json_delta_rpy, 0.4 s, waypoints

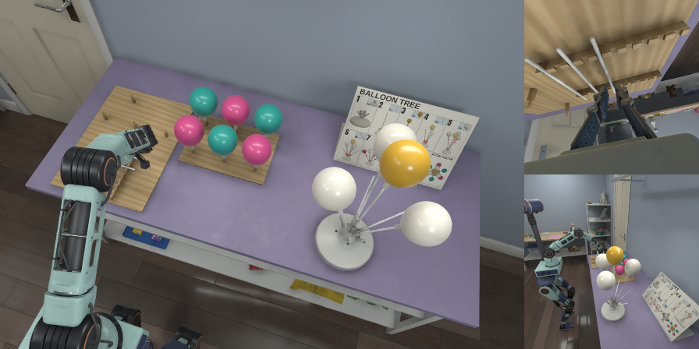R 591 303 68, 0 67 -74, -100 -1 0, 17. Base. Camera 62 -378 1225, 48 10 -87, 29 -96 5

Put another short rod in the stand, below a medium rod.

{"arm": {"position": {"x": 0.5, "y": -0.4, "z": -28.8}, "rotation": {"roll": -0.5, "pitch": 0.0, "yaw": -0.5}}, "base": {"forward": 0.0, "left": -0.2, "turn_left": 0.0}}
